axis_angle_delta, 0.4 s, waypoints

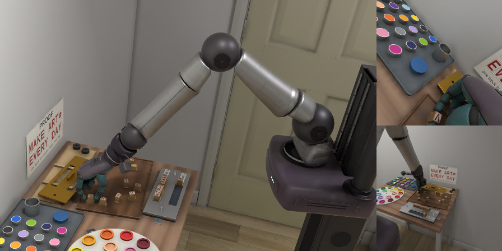R 664 33 30, 0 0 -100, 99 13 0, 11, tips 15 29 124, 15 65 125, 6 44 75, -10 40 66, -21 39 59. Base. Camera 533 1216 1005, -9 -86 -51, -99 2 14

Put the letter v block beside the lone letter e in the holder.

position: -0.1 -0.1 -0.3; gripper: 0.2; thumb: 0.0 0.5 0.0; index: 0.1 -0.7 0.0; middle: 0.0 0.0 0.0; ring: 0.0 0.0 0.0; little: 0.0 0.0 -0.1
base: 0.0 0.0 0.0
